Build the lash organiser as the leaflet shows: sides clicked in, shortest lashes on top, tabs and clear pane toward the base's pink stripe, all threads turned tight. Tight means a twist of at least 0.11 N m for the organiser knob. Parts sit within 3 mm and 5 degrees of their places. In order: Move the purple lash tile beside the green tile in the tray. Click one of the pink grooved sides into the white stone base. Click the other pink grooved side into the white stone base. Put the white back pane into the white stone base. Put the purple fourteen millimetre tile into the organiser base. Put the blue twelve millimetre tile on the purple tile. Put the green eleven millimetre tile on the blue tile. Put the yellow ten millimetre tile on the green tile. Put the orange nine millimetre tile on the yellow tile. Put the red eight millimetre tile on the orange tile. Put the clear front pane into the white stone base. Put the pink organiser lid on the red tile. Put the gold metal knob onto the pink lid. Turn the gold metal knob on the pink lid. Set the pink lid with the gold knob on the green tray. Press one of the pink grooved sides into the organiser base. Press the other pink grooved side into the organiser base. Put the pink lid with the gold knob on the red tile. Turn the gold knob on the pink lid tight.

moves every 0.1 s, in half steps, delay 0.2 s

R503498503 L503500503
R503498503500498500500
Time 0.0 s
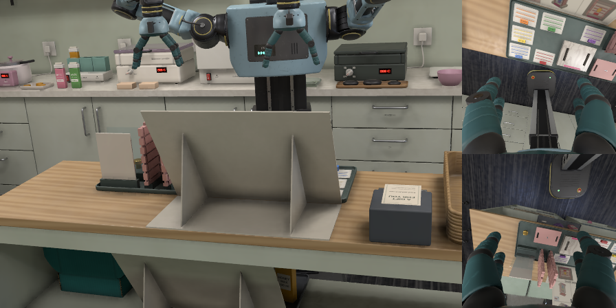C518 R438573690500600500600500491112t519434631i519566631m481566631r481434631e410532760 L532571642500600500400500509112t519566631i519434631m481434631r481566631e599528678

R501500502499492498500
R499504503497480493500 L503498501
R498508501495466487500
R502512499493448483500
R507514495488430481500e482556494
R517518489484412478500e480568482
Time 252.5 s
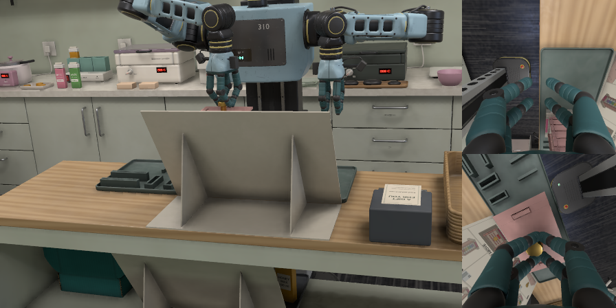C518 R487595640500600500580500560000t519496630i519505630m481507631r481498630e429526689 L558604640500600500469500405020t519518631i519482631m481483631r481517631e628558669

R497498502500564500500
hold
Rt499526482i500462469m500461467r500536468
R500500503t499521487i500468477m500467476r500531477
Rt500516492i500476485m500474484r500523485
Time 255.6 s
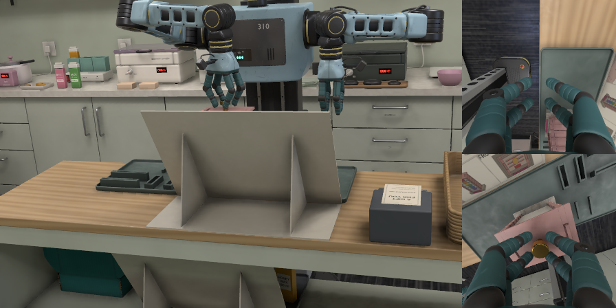C518 R487595640499600500412499548018t519483631i519518631m481517631r481483631e425537686 L558604640500600500469500405020t519518631i519482631m481483631r481517631e628558669

R498500504499372498500
R500500503499402498500
R500500503500444500500
R498498501500478500500
hold
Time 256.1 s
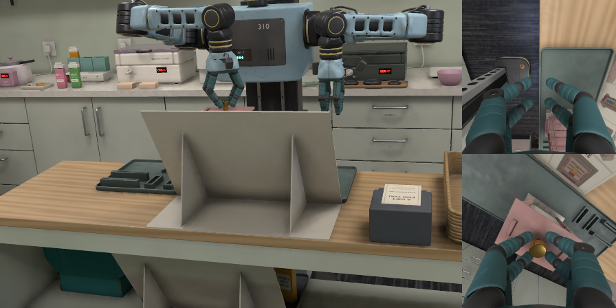C518 R487595640500600500407500464017t519483632i519517631m481517631r481483631e424541685 L558604640500600500469500405020t519518631i519482631m481483631r481517631e628558669

hold
hold
R498500504t500505499i500497500m500497500r500504500
Rt500506499i500495500m500495500r500505500
Rt500506500r500505500
Rt500505500i500495500m500495500r500505500
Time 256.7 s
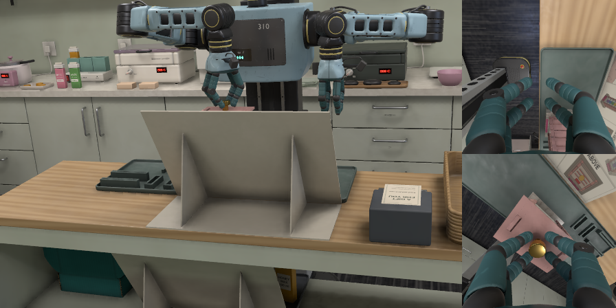C518 R486595640500600500409500459012t519487631i519515631m481515631r481485631e424541685 L558604640500600500469500405020t519518631i519482631m481483631r481517631e628558669

Rt500505500i500495500m500495500r500505500
Rt500505500i500495500r500505500
Rt500505500i500495500m500495500r500505500
Ri500495500m500495500r500505500
Rm500494500r500505500
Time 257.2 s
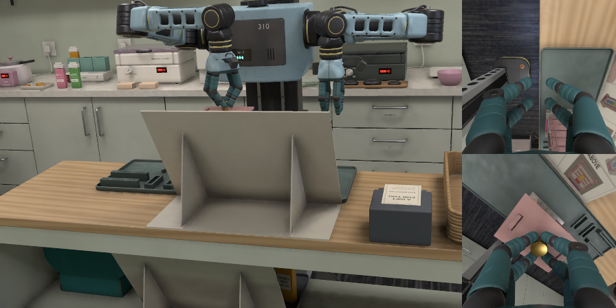C518 R487595640500600500409500459000t519494632i519509632m481510631r481491632e424541685 L558604640500600500469500405020t519518631i519482631m481483631r481517631e628558669

Rt500505498i500493497m500493497r500507497
Rt500517491i500475486m500476486r500525486
Rt500525484i500464474m500465474r500536474
R500498503500504500500t499530478i500458463m500459465r500541464
R500498503500536500500m500461466e504488502
R500498503500576500500
R498498504500610500500
